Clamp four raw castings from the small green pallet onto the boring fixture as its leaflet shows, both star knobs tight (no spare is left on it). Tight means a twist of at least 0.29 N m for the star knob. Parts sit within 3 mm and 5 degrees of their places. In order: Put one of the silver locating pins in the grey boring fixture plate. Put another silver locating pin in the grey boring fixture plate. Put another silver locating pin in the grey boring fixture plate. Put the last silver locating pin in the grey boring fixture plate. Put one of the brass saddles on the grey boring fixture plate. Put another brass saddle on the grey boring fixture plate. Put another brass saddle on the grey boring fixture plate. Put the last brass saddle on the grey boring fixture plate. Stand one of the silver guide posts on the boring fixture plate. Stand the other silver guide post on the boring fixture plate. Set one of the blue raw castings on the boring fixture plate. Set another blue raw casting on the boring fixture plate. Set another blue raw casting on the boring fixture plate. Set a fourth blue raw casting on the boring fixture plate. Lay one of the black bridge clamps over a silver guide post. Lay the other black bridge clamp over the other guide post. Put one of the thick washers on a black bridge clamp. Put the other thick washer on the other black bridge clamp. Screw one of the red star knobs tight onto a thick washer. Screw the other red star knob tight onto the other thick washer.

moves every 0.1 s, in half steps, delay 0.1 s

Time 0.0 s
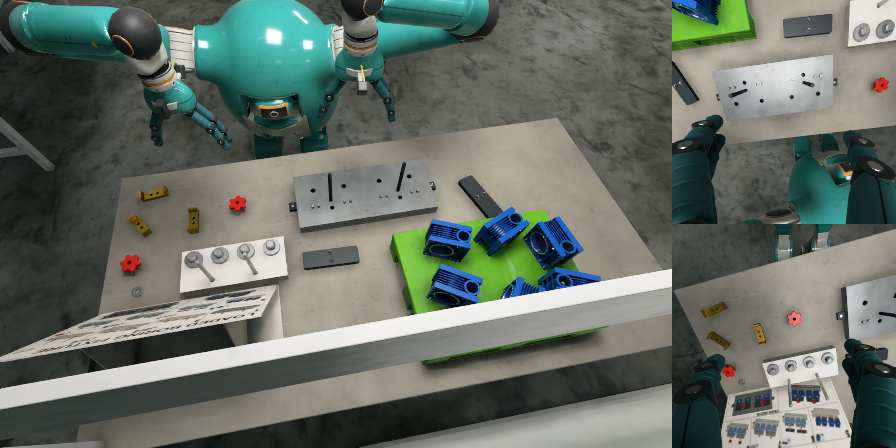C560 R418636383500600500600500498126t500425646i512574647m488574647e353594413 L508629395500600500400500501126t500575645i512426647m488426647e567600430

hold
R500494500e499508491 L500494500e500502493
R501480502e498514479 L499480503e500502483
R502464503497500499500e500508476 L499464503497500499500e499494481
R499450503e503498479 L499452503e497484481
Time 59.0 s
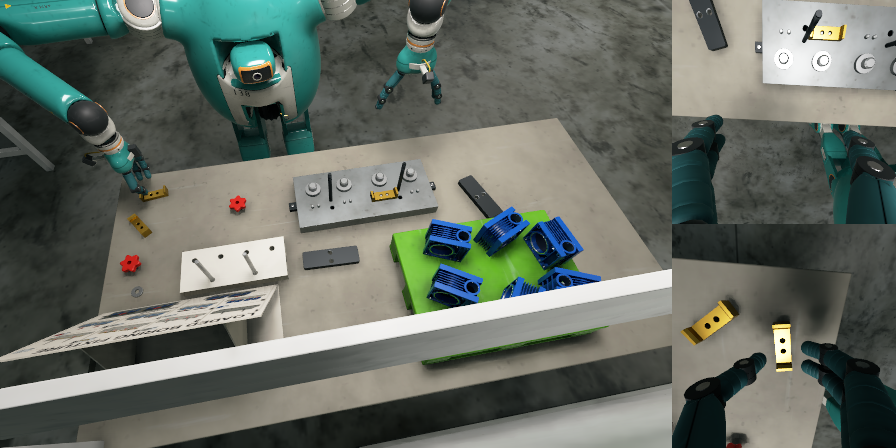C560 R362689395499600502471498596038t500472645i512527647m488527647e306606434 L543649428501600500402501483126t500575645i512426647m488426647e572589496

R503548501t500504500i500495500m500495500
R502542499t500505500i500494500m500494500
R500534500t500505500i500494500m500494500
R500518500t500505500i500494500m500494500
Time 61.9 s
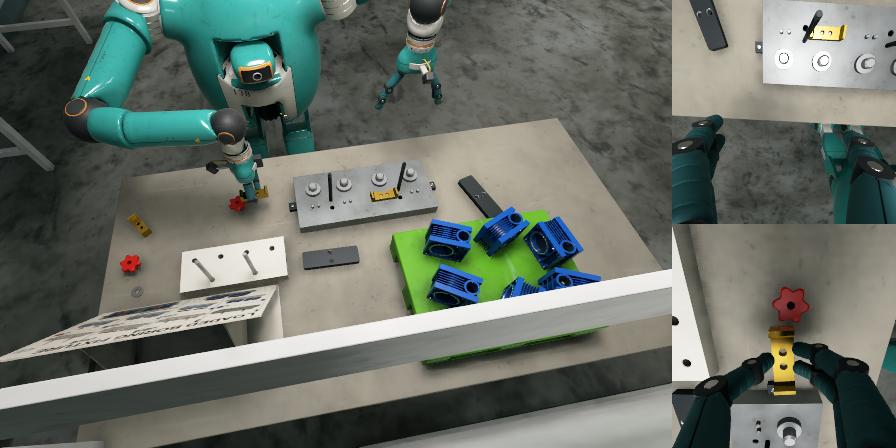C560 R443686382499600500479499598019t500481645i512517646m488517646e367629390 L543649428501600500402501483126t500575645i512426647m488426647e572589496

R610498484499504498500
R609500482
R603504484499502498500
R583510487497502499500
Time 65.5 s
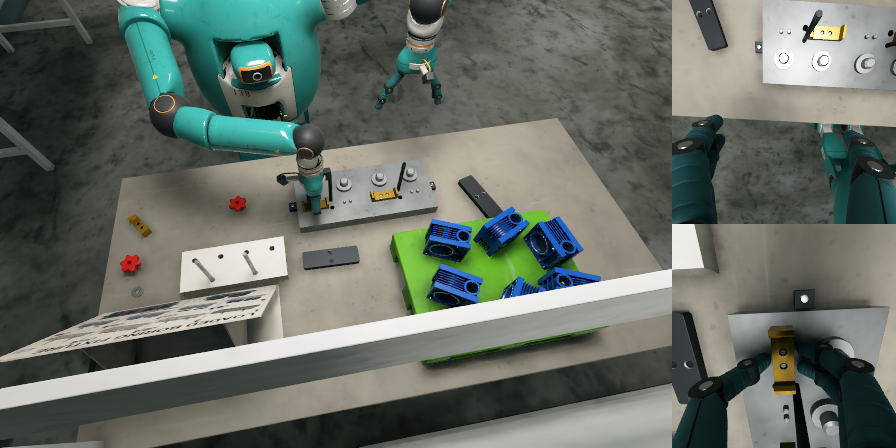C560 R480692378499600500483500599027t500477644i512521646m488522646e409631395 L543649428501600500402501483126t500575645i512426647m488426647e572589496

R493422500500508500500t500496501e488454486
R482408498500514500500t500496501m500504500e480452485
R456408496500520500500i500502500m500501500e456456481
R432420495502522499500e433464480
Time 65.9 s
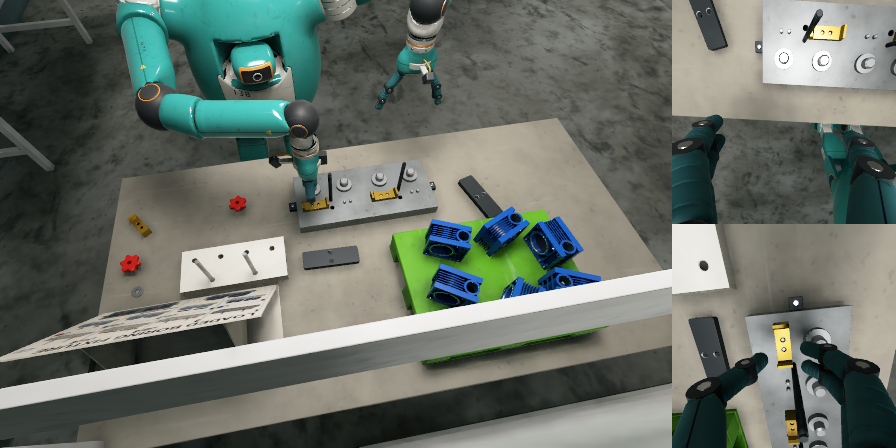C560 R478675378500600499490500600036t500473645i512526646m488527646e406623392 L543649428501600500402501483126t500575645i512426647m488426647e572589496

R411444493503520501500t500499500
R398468492501520502500
R392486491501522502500
R391500492503522501500
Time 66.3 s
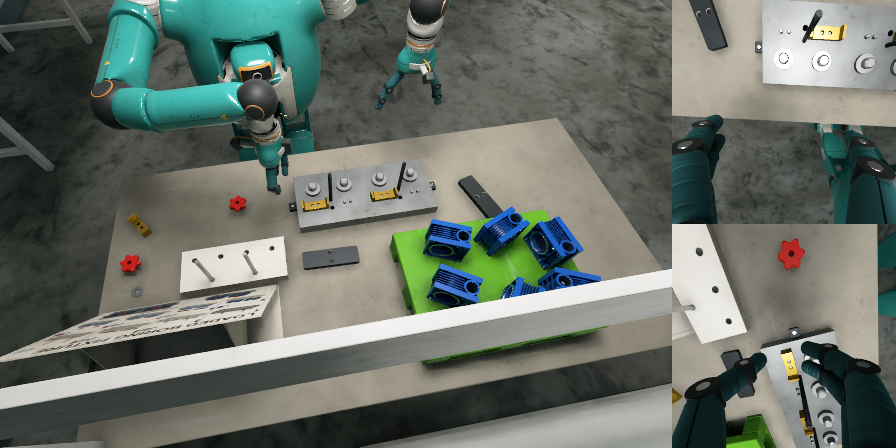C560 R457664376500600499507501600037t500472645i512526646m488527647e388618388 L543649428501600500402501483126t500575645i512426647m488426647e572589496

R389510493502520499500
R389518493500520500500
R392522491501522502500e398506521
R393526492503522501500
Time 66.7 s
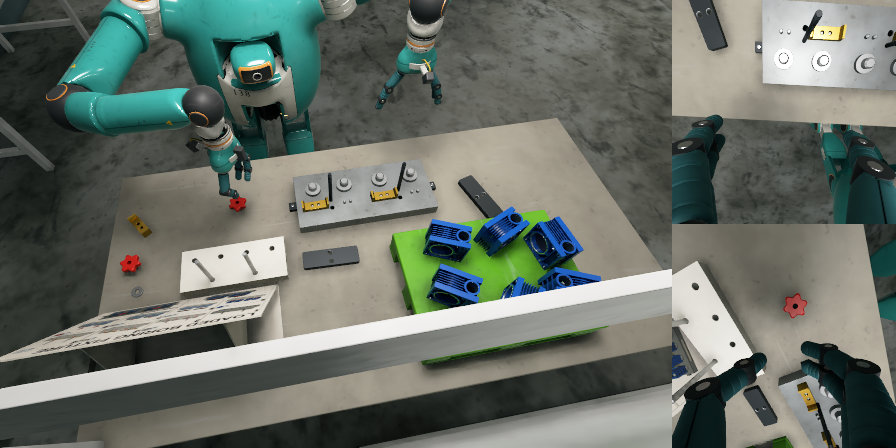C560 R433667374500600500522500597037t500472645i512526646m488527647e365620389 L543649428501600500402501483126t500575645i512426647m488426647e572589496

R393528492503520501500
R393530492501520502500
R393532492500522500500
R395532491500522500500
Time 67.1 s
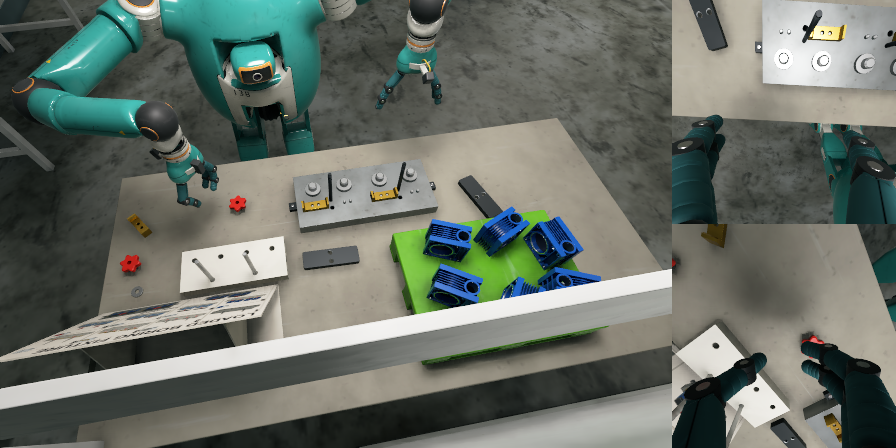C560 R410673373500600501538499593037t500472645i512526646m488527647e343622396 L543649428501600500402501483126t500575645i512426647m488426647e572589496

R395532491501520502500
R395534491501520502500
R393536492500522500500
R393536492500522500500e441482559
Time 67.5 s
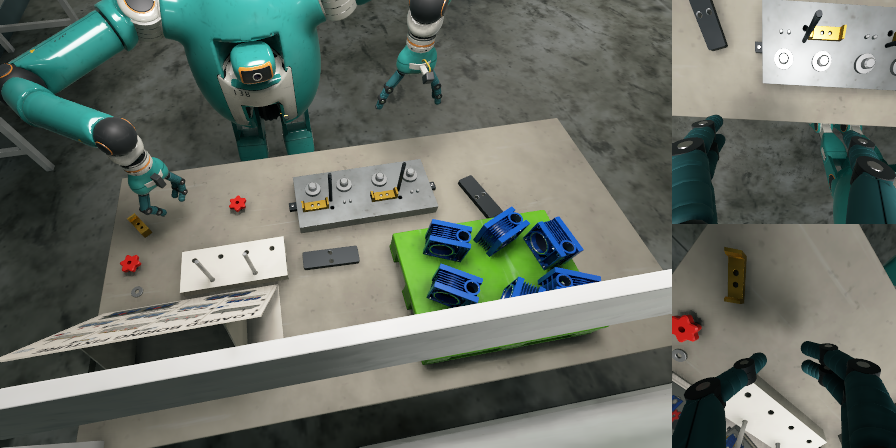C560 R387680371500600501552499585037t500472645i512526646m488527647e326622408 L543649428501600500402501483126t500575645i512426647m488426647e572589496

R398538492500520500500
R403540493500520500500
R422542495500516500500
R446534495500512500500
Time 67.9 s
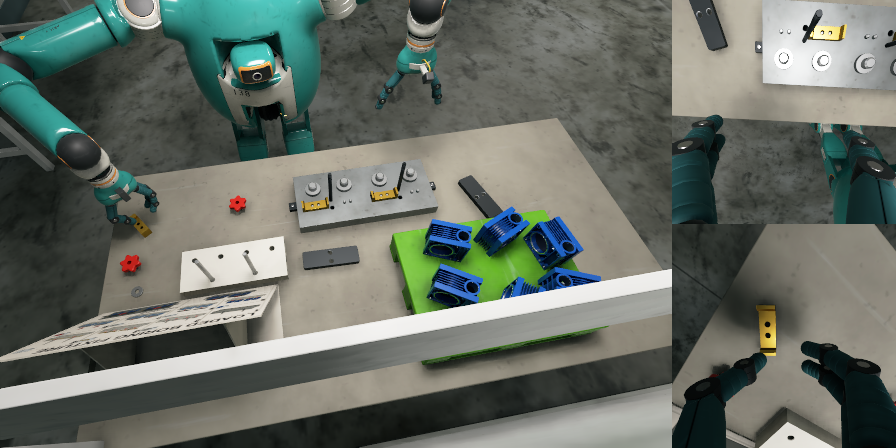C560 R366688369501600501565499576037t500472645i512526646m488527647e315619419 L543649428501600500402501483126t500575645i512426647m488426647e572588496

R472520497500508500500
hold
hold
hold
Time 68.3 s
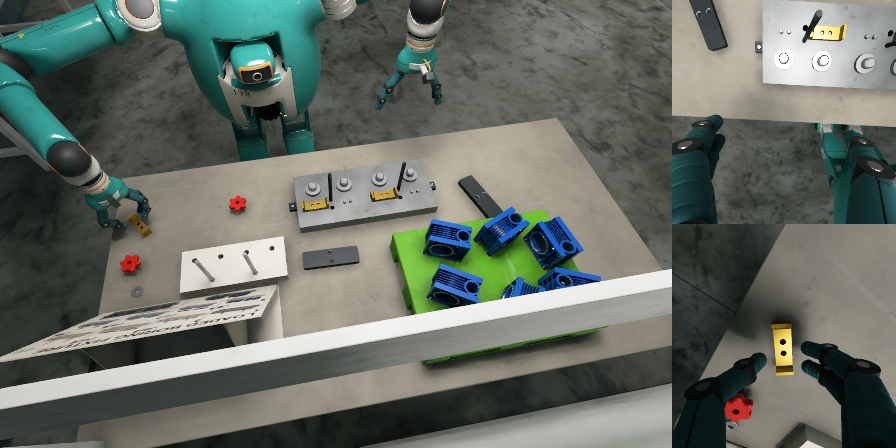C560 R360692368501600501568498573037t500472645i512526646m488527647e312619423 L543649428501600500402501483126t500575645i512426647m488426647e572589496

R503520501
R502540499501498502500t500504500i500497500m500496500
R502546499i500496500m500495500
R502538499t500505500i500496500m500495500
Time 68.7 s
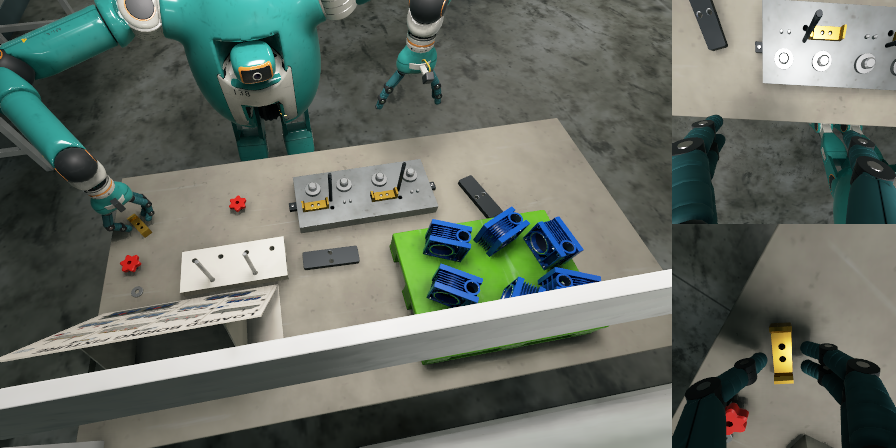C560 R361698368500600502568498574034t500474645i512525646m488525647e313621422 L543649428501600500402501483126t500575645i512426647m488426647e572589496

R501522502t500504500i500496500m500495500
Rt500504500i500496500m500495500
Ri500496500m500495500
Rt500504500i500496500m500495500
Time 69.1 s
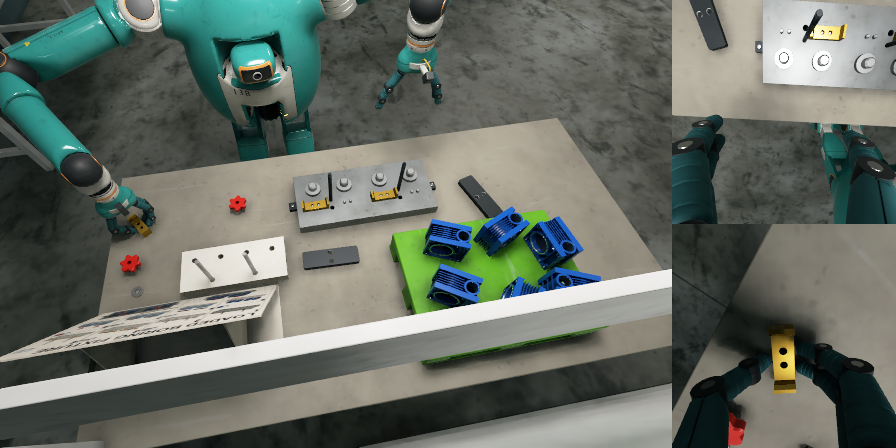C560 R361700368500600501568499574025t500478645i512520646m488520646e313624421 L543649428501600500402501483126t500575645i512426647m488426647e572588496

Ri500496500m500495500
R499510503t500504500i500496500m500501500
Rt500502499i500499499m500498499
Rt500508497i500495498m500493498
Rt500514495i500490496m500488496
Rt500515494i500489496m500488496
R499508503t500515495
hold
Ri500490497
hold
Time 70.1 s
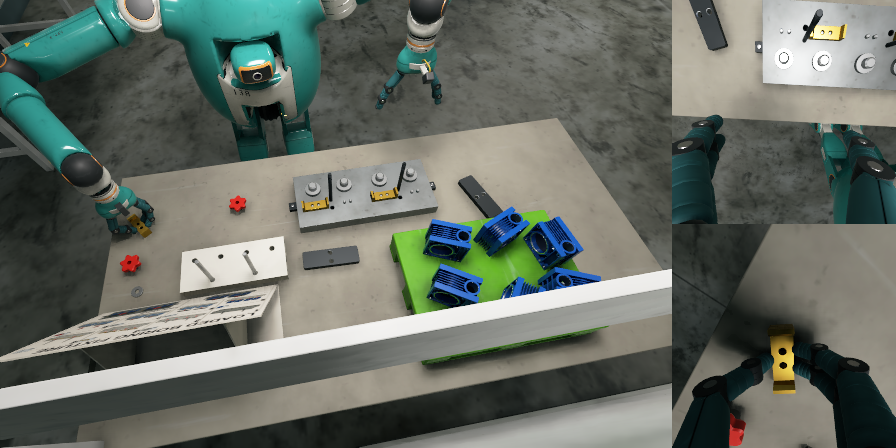C560 R361701368500600501568499574019t500481644i512517646m488516646e313624421 L543649428501600500402501483126t500575645i512426647m488426647e572589496

hold
R502492503502506499500
R507478503502512499500
R518464502500520500500
R531460506500530500500
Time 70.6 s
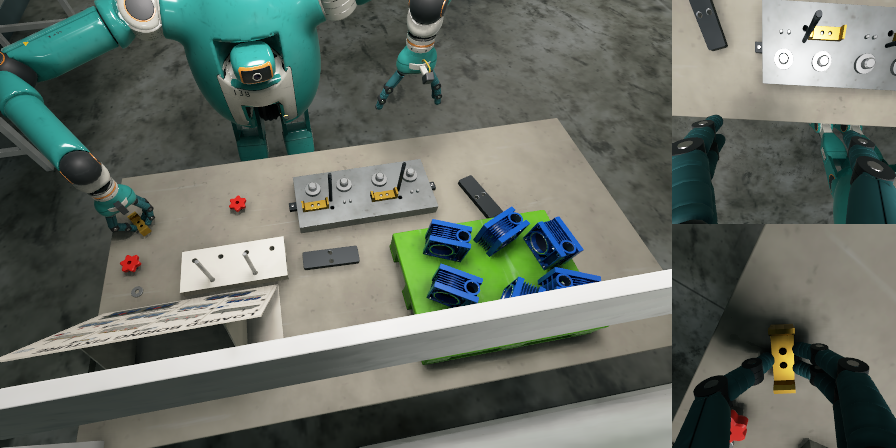C560 R362698368500600501572499569019t500481645i512517646m488517646e313623422 L543649428501600500402501483126t500575645i512426647m488426647e572589496

R543464510500534500500
R547470509500536500500
R550476510500536500500
R553478510500536500500
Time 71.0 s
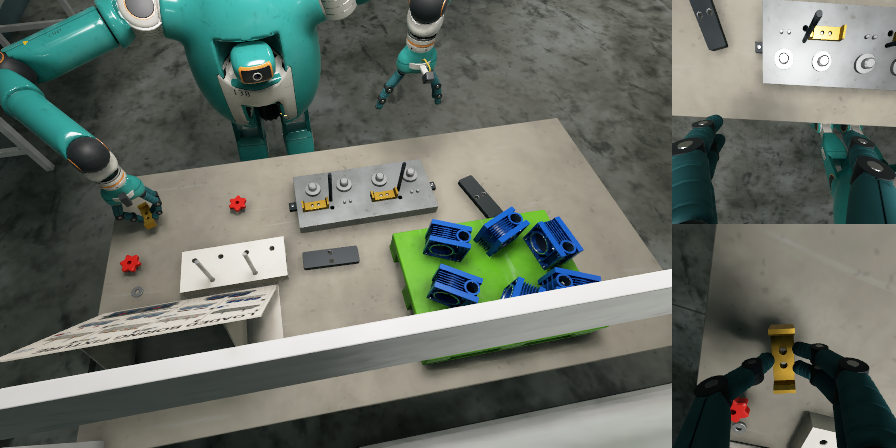C560 R371691370500600500587500549019t500481645i512517646m488517646e315622419 L543649428501600500402501483126t500575645i512426647m488426647e572589496

R553480510502534499500e521500474
R553482510502534499500
R553484510500536500500
R553484510500536500500
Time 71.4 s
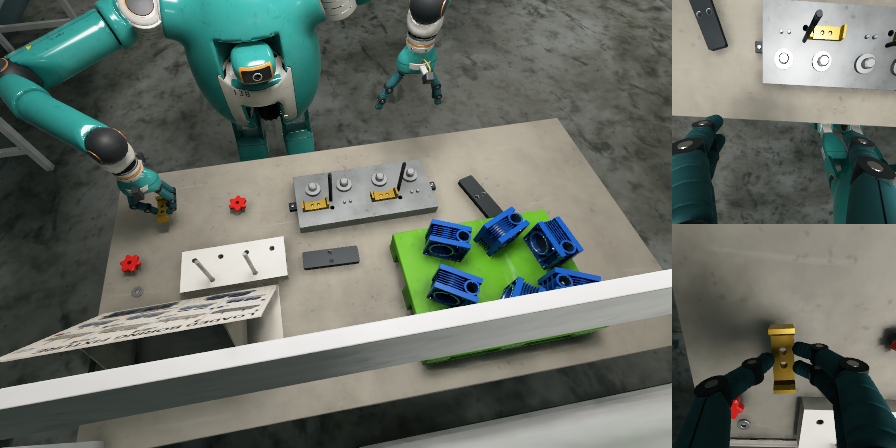C560 R382687373501600501597499524019t500481645i512517646m488517646e320622414 L543649428501600500402501483126t500575645i512426647m488426647e572589496

R554484512500536500500
R554484512500536500500
R554486512500536500500
R553488510502536499500
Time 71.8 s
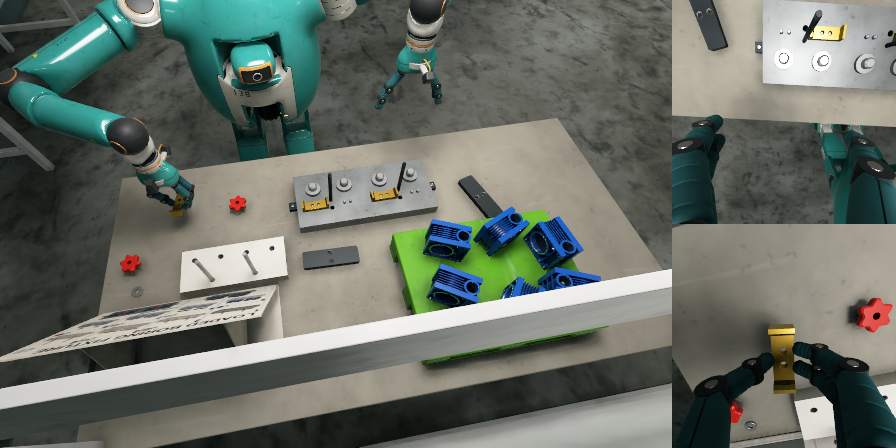C560 R394683375500600500600500497019t500481645i512517646m488517646e326625408 L543649428501600500402501483126t500575645i512426647m488426647e572589496

R553490510502536499500
R554490509500536500500
R556494511500534500500
R551498511500534500500
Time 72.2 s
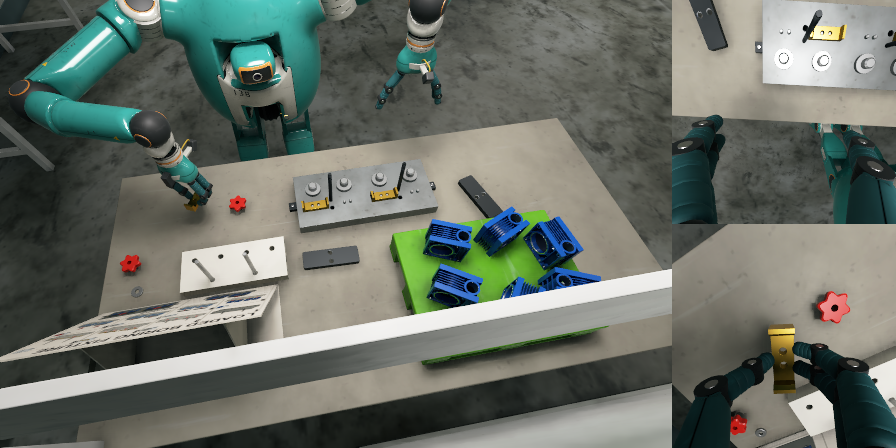C560 R406681378500600500596500470019t500481645i512517646m488517646e334627402 L543649428501600500402501483126t500575645i512426647m488426647e572589496

R540506509500528500500
R526510507500520500500
R511508502500510500500
R503504501
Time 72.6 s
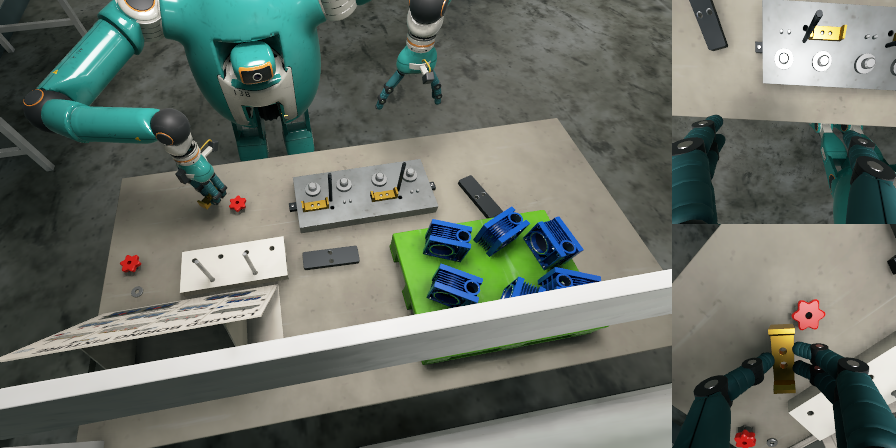C560 R413683379500600500588500453019t500481645i512517646m488517646e341630398 L543649428501600500402501483126t500575645i512426647m488426647e572589496

hold
hold
R500498500 B500501501
B503504506
R500498500500502500500 B509509515
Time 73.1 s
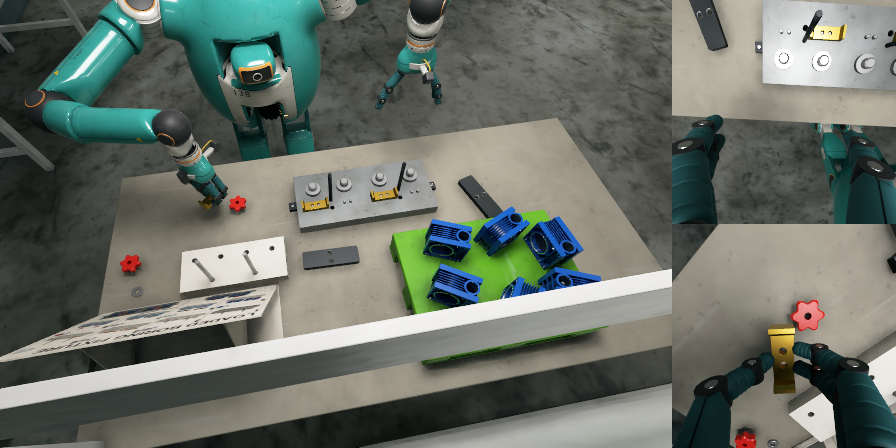C560 R413683379500600500588500453019t500481645i512517646m488517646e342630398 L543649428501600500402501483126t500575645i512426647m488426647e572589496

B516516525
B522523535
B526528543
B529532550
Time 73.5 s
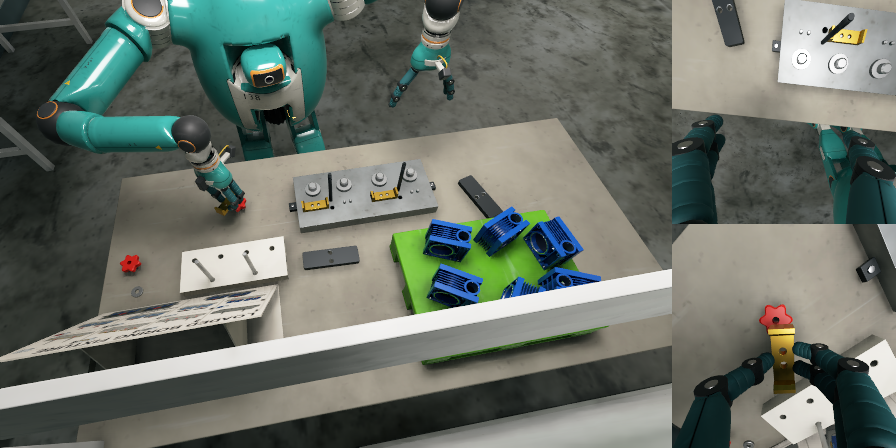C560 R428683373500600500591500459019t500481645i512517646m488517646e356630387 L554649431501600500403501476126t500575645i512426647m488426647e579589501

B531535554
B532536556
B532536555
B530534553
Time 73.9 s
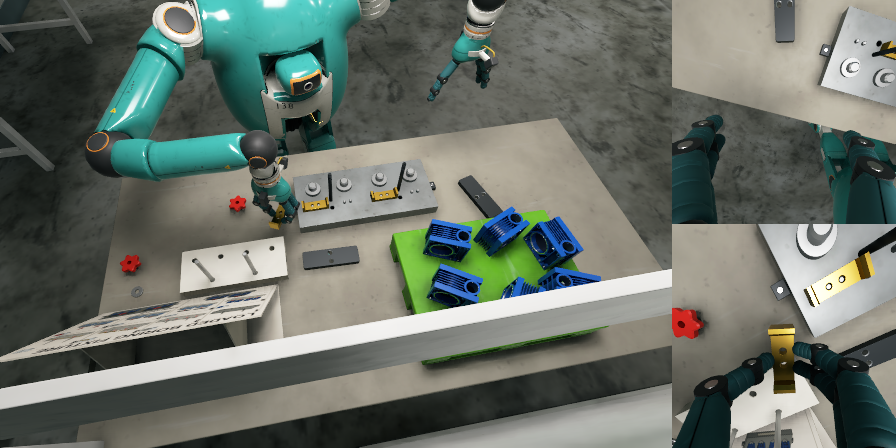C560 R464683363500600500596500474019t500481645i512517646m488517646e390630365 L579649440501600500408501461126t500575645i512426647m488426647e592589513

B527531548
B524526542
B520521533
B514515524
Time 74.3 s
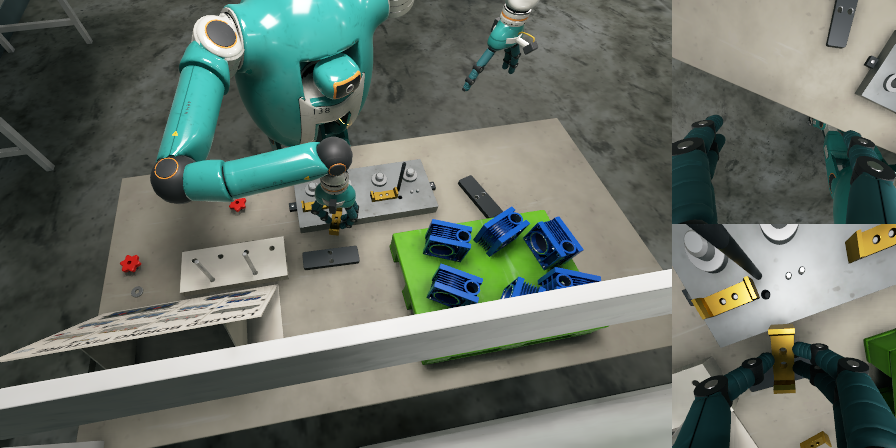C560 R498683359500600500599500488019t500481645i512517646m488517646e425630350 L601649452501600500415501447126t500575645i512426647m488426647e602589527

B508508513
hold
hold
hold
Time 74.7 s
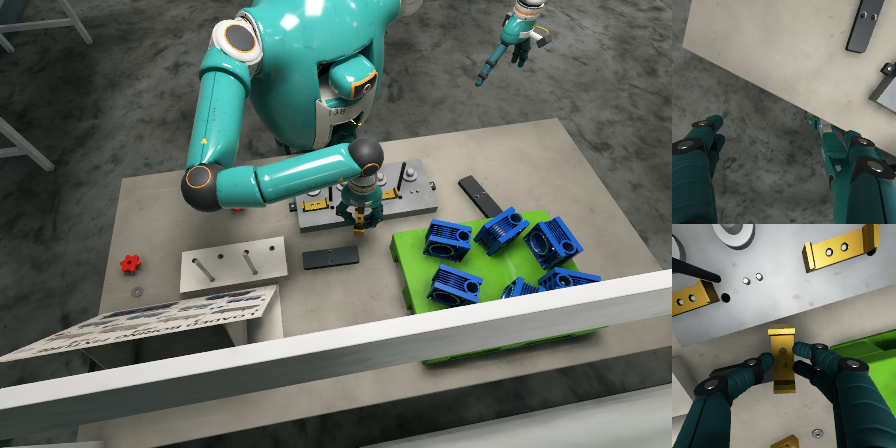C560 R509683359500600500600500493019t500481645i512517646m488517646e436630346 L607649457501600500418500443126t500575645i512426647m488426647e605589531

hold
hold
hold
hold
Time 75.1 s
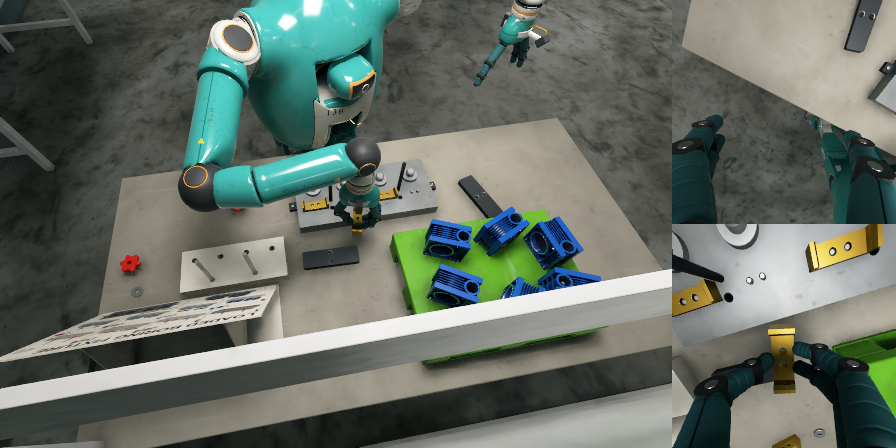C560 R508683359500600500600500493019t500481645i512517646m488517646e435630346 L607649457501600500417501444126t500575645i512426647m488426647e605589531

R502480503500508500500
R509460506500516500500
R523442516500524500500i500489496
R536432524500530500500
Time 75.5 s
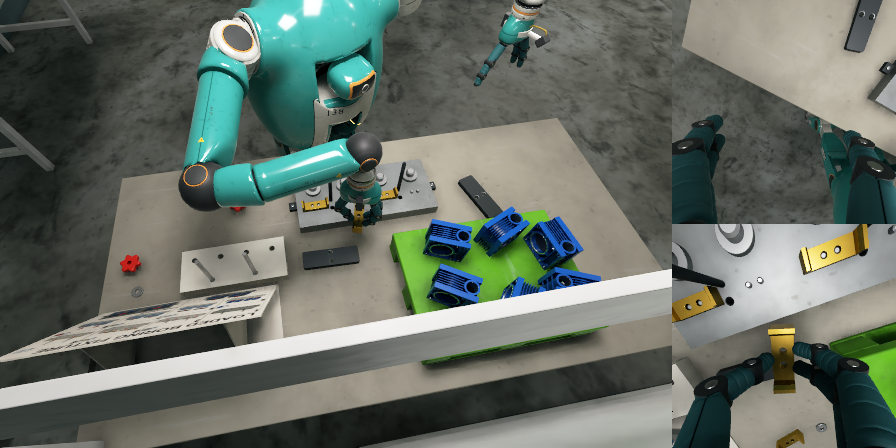C560 R509679359500600499599500487019t500481645i512517646m488517646e437629346 L607649456501600500417501444126t500575645i512426647m488426647e605589531

R546428532500532500500e560454496
R553432536500534500500e564442498
R557436539500536500500e570444504
R558440540500536500500e569438509
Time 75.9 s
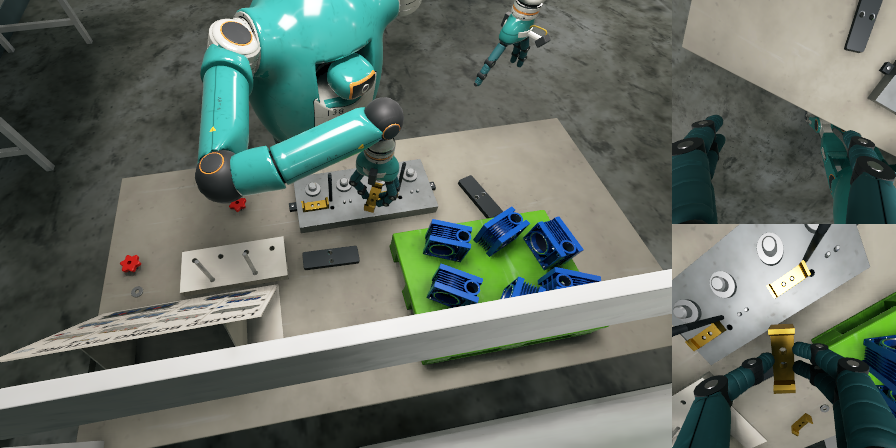C560 R519664366500600499593499464019t500481645i512517646m488517646e449619345 L607649457501600500417501444126t500575645i512426647m488426647e605589531

R560442542502536499500e569442513
R562444542502536499500e571456520
R566458547500534500500e577470525
R570472550500534500500
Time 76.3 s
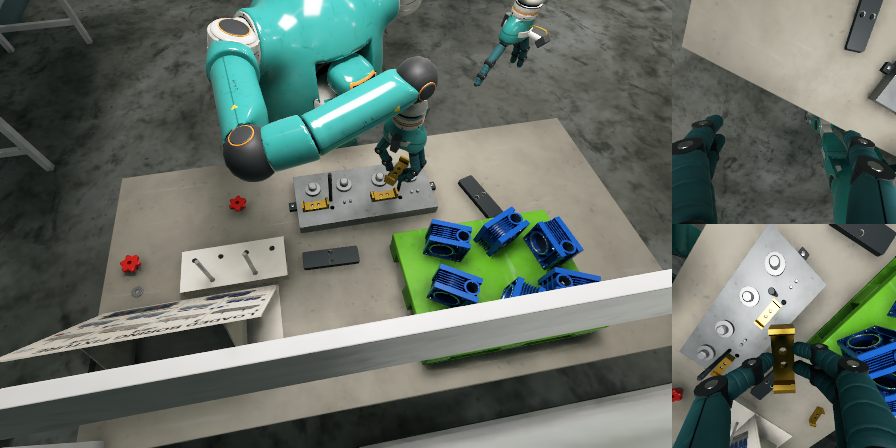C560 R532652375500600500580500440019t500481645i512517646m488517646e464608349 L607649457501600500417501444126t500575645i512426647m488426647e605589531

R567508546502536499500
R560540542502536499500
R545566530500534500500
R531580520499534498500
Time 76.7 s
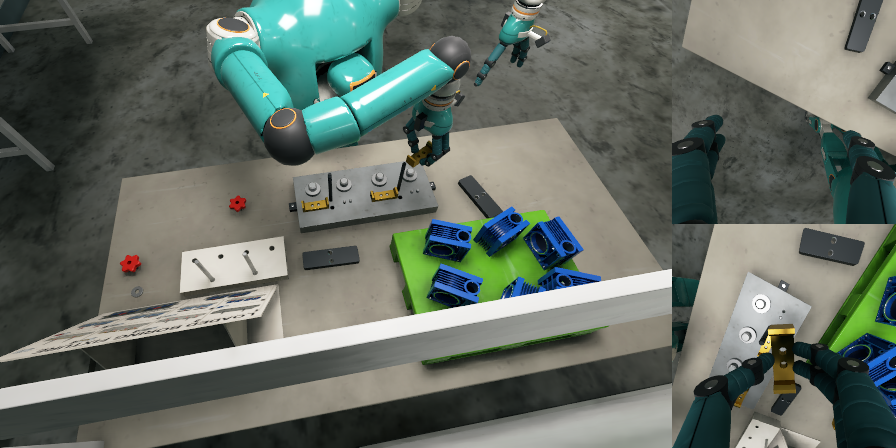C560 R546653385500600500561500421019t500481645i512517646m488517646e480607355 L607649457501600500417501444126t500575645i512426647m488426647e605589531

R519588514499534498500
R513590508502534499500
R509590506502534499500
R505586504499534498500e502544506
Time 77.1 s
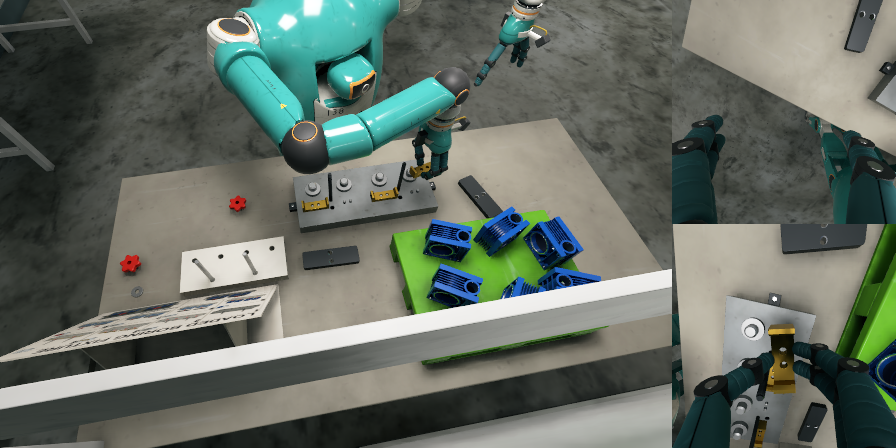C560 R551671389500600500539500408019t500481645i512517646m488517646e484618358 L607649457501600500417501444126t500575645i512426647m488426647e605589531

R502572503499528498500e501534504
R500552500500520500500
R500528500500510500500
hold
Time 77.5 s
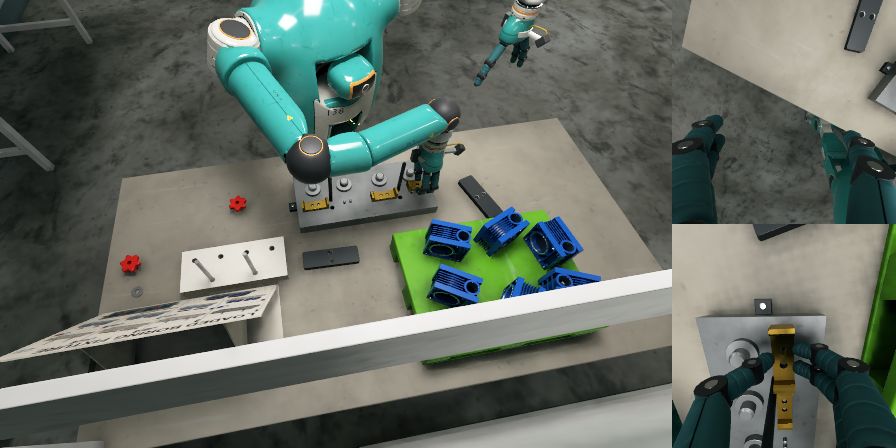C560 R552687389499600500518500402019t500481645i512517646m488517646e485626359 L607649457501600500417501444126t500575645i512426647m488426647e605589531

hold
hold
hold
R499498498
R496498498
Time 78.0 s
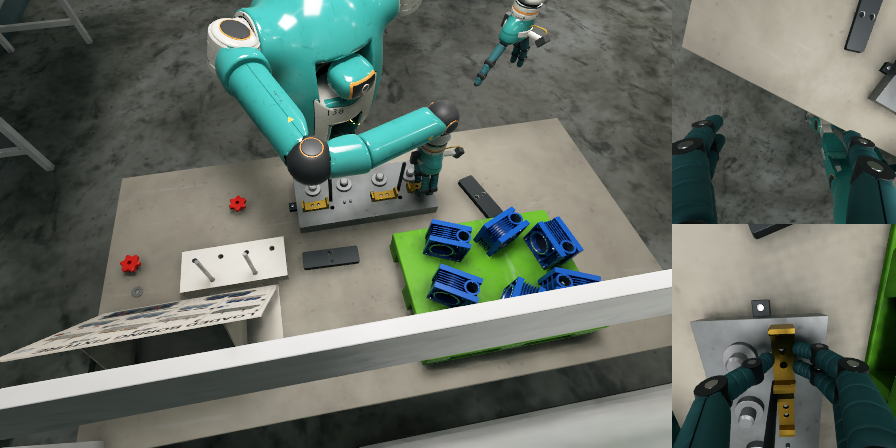C560 R552688389500600499517499402019t500481645i512517646m488517646e485627359 L607649457501600500417501444126t500575645i512426647m488426647e605589531

hold
hold
hold
R492504498
R486510497
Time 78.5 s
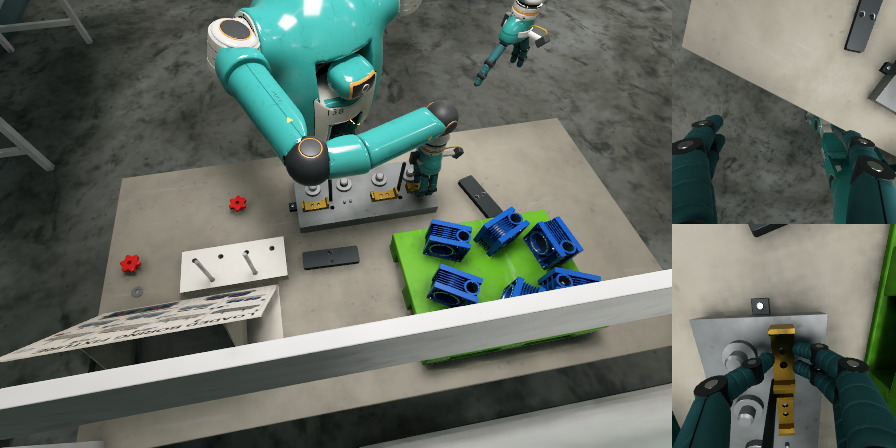C560 R551688389500600499517499402019t500481645i512517646m488517646e484627359 L607649457501600500417501444126t500575645i512426647m488426647e605589531

R489510498
R496506501
R500504500
R501506502
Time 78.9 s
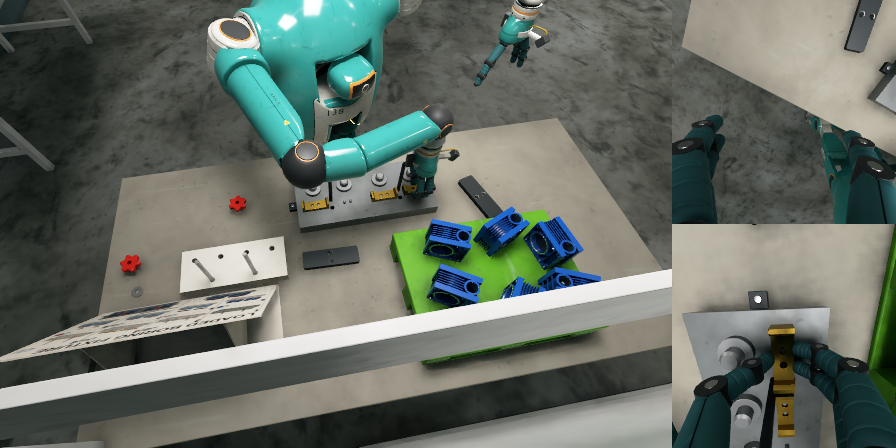C560 R549690388500600499517499402019t500481645i512517646m488517646e482628358 L607649457501600500417501444126t500575645i512426647m488426647e605589531

R500510500
R500514500
hold
hold
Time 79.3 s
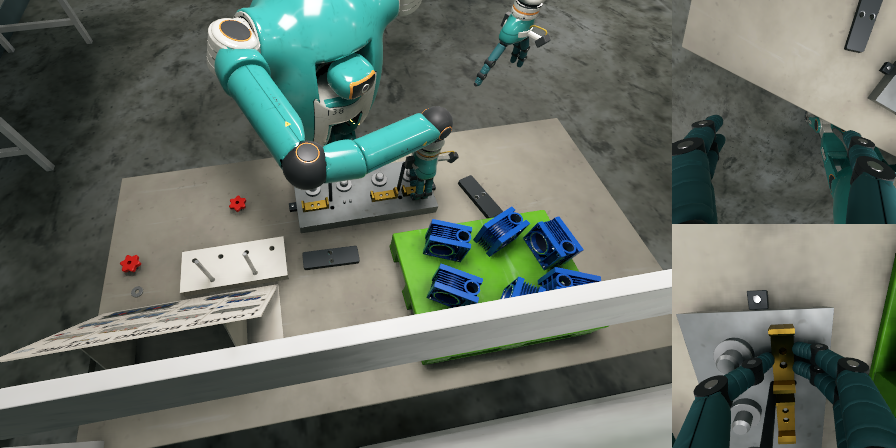C560 R549693389500600499517499402019t500481645i512517646m488517646e483629358 L607649457501600500417501444126t500575645i512426647m488426647e605589531

hold
Rt500507498i500494498m500495499
Rt500501500i500499500m500499500
Rt500499500i500502500m500501500
Rt500498500i500503500m500503500
Rt500497500i500504500m500504500
Ri500503500
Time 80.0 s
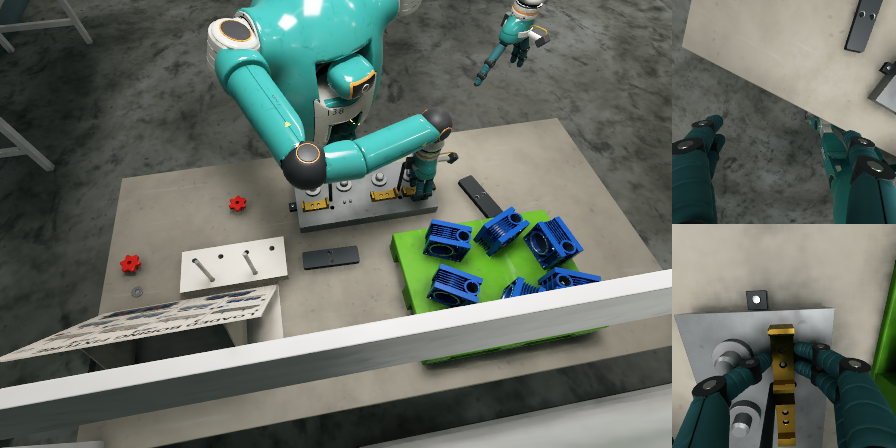C560 R549693389500600499517499402024t500478645i512519646m488519646e483629358 L607649457501600500417501444126t500575645i512426647m488426647e605589531

hold
R500496500
R500478500
R500452500t500497500i500504500m500504500
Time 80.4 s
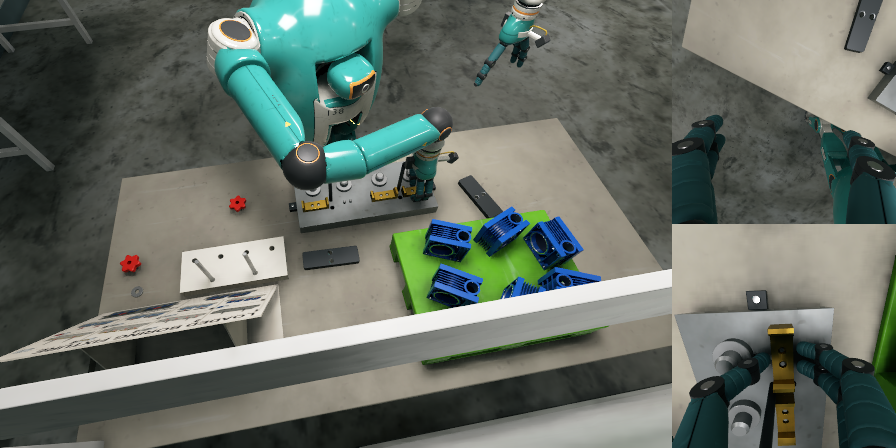C560 R549692389500600499517499402028t500476645i512522646m488521647e483629358 L607649457501600500417501444126t500575645i512426647m488426647e605589531

R499424498500498500500t500496500i500505500m500505500
R497406495500496500500
R493398486500494500500t500498500e493438490
R489398476501494502500e488436489
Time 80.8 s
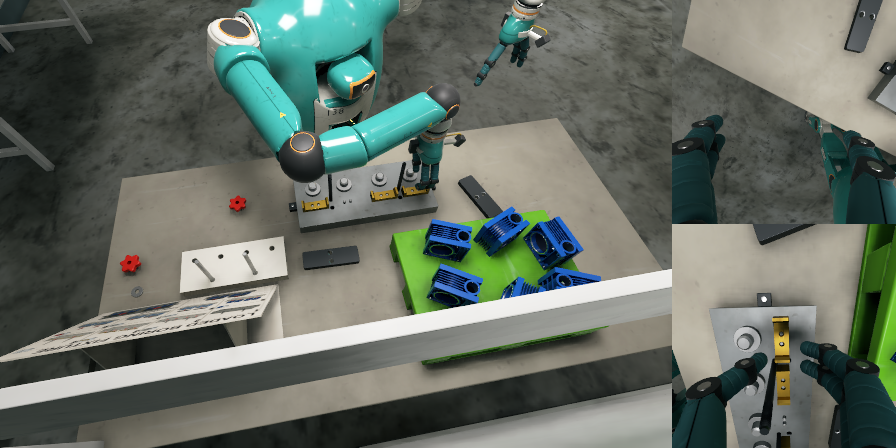C560 R549674388500600499519499402036t500473645i512526646m488526647e482621357 L607649457501600500417501444126t500575645i512426647m488426647e605589531

R481404462501492502500m500501500
R473414446500492500500
R464434428498492501500
R457458415498494501500
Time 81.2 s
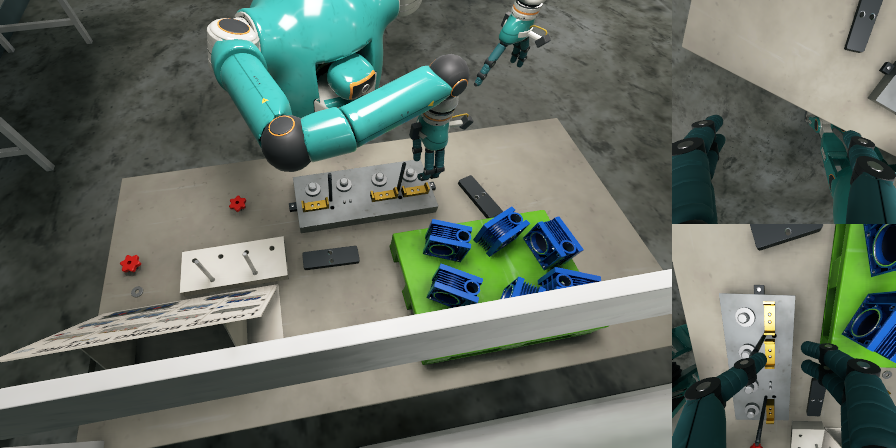C560 R544655378501600499525499403037t500472645i512526646m488527647e477609353 L607649457501600500417501444126t500575645i512426647m488426647e605589531

R455482408500494500500
R452500404500492500500
R452516404498492501500
R453526406498494501500
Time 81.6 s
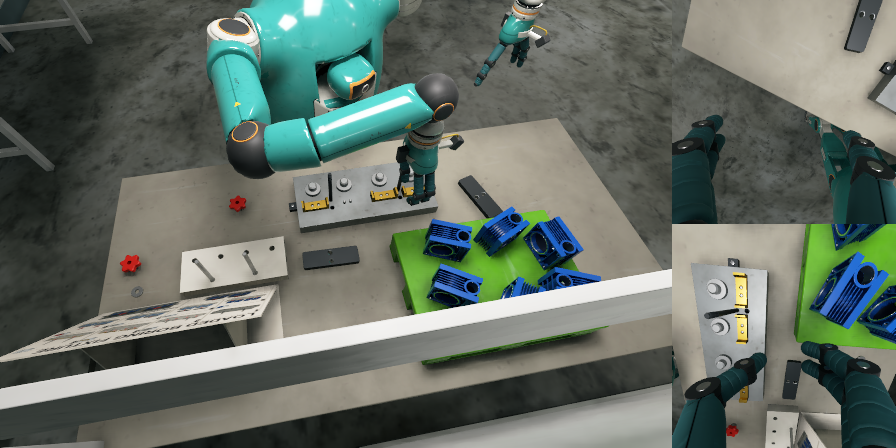C560 R534651358501600499530499405037t500472645i512526646m488527647e464608348 L607649457501600500417501444126t500575645i512426647m488426647e605589531

R455536408500494500500
R455540408500492500500
R456544409498492501500e461512495
R457546411498494501500
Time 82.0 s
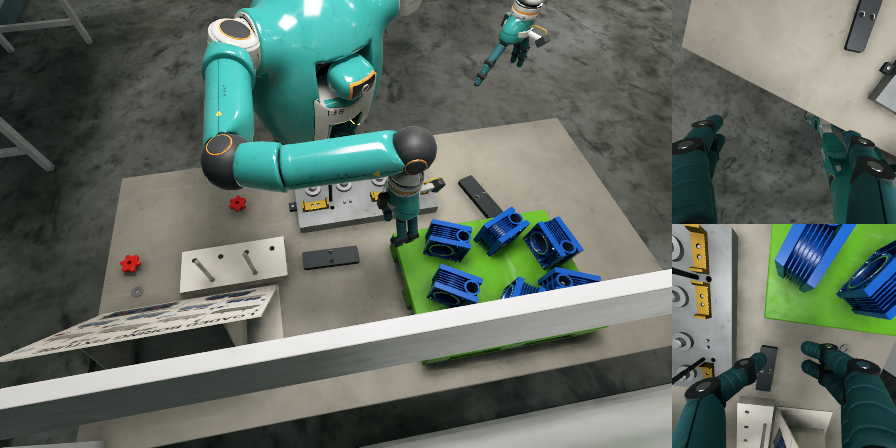C560 R524659338500600500535500407037t500472645i512527646m488527647e453612346 L607649457501600500417501444126t500575645i512426647m488426647e605589531

R458546413499494498500
R456548414499492498500
R457546411498492501500
R459548414498492501500
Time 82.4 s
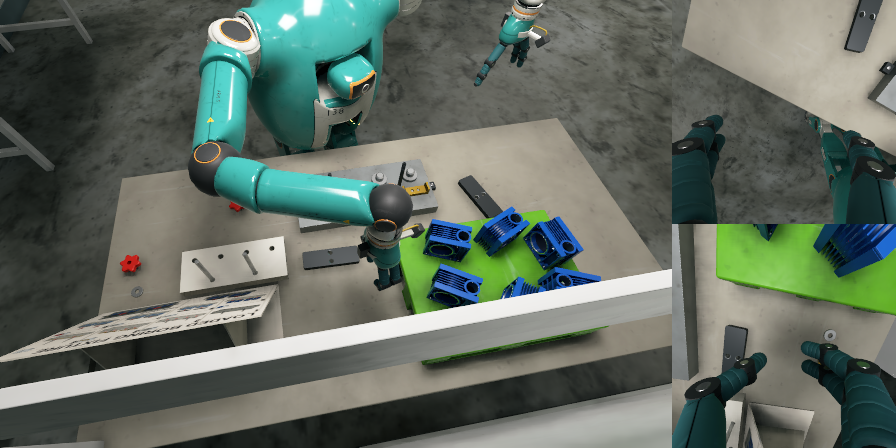C560 R515669318501600500540499409037t500472645i512527646m488527647e446615345 L607649457501600500417501444126t500575645i512426647m488426647e605589531

R459552417497492499500
R457552415497494499500
R459554417500494500500
R462556422500492500500
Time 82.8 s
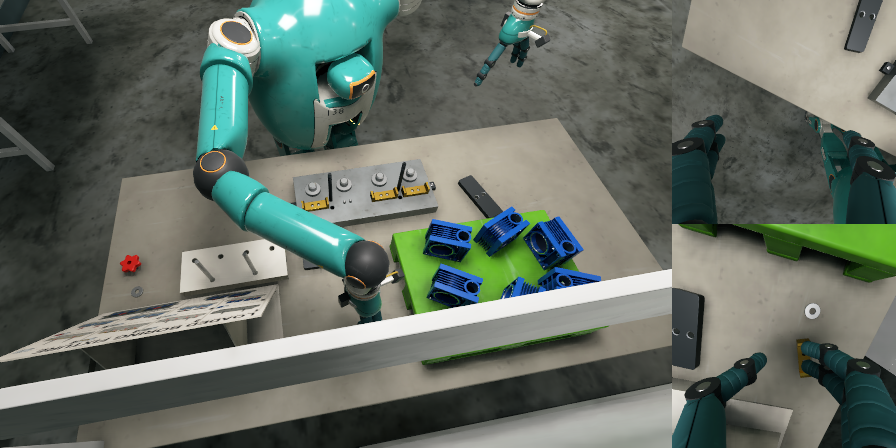C560 R506680300501600499545499411037t500472645i512527646m488527647e446620345 L607649457501600500417501444126t500575645i512426647m488426647e605589531

R471552440497494499500
R483544461497496499500
R492526481
hold
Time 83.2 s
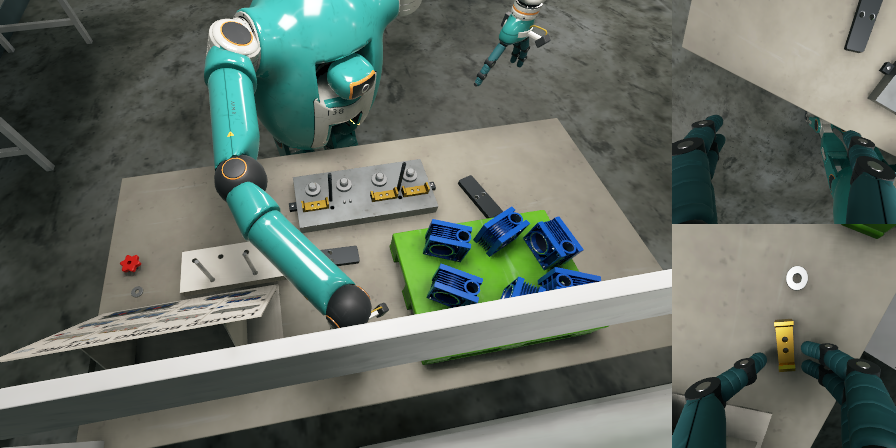C560 R501691288501600500549499413037t500472645i512527646m488527647e453626347 L607649457501600500417501444126t500575645i512426647m488426647e605589531

hold
hold
R501520502498498501500
R503540501t500504500i500496500m500496500
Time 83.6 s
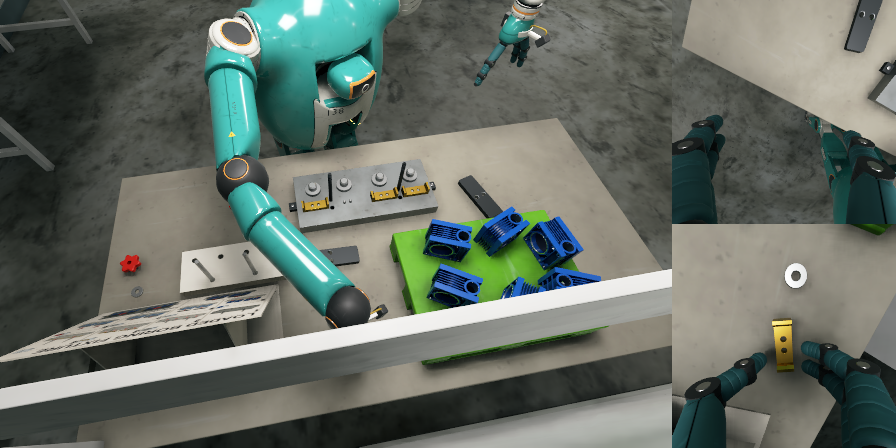C560 R501691288501600499549498413037t500472645i512527646m488527647e454626347 L607649457501600500417501444126t500575645i512426647m488426647e605589531

R503548501t500505500m500495500
R503540501500498500500t500505500i500496500m500495500
R501524502t500505500i500496500m500495500
Rt500505500i500496500m500495500
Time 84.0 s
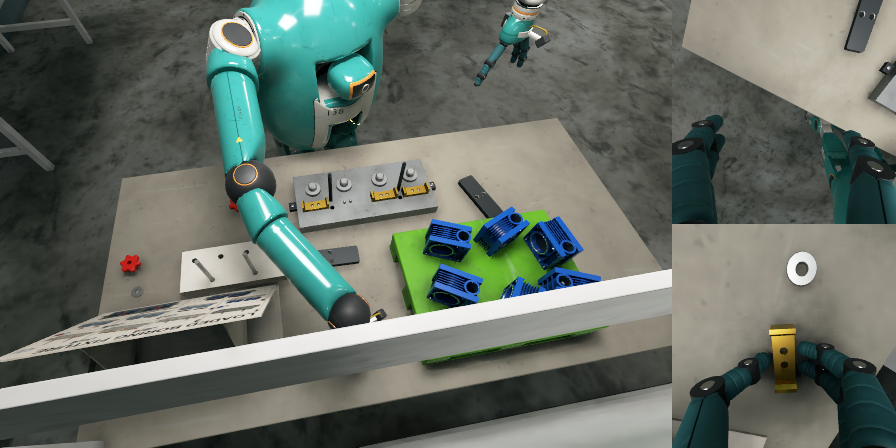C560 R501700288501600499550499413028t500477645i512523646m488522647e457631348 L607649457501600500417501444126t500575645i512426647m488426647e605589531

R500506500i500496500m500495500
Rt500504500i500496500m500499500
Rt500505500i500495500m500501500
Rt500502499i500499499m500497499
Rt500508497i500494498m500492498
